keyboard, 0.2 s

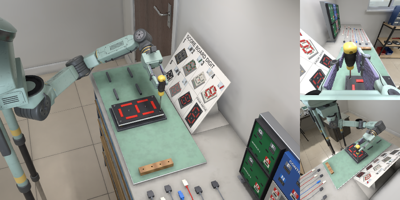R 48 897 1105, 32 35 -88, -94 0 -34, 33. Base. Camera 1115, 0 67 74, 100 0 0

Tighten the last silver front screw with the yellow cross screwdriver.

> d2 e10 x9
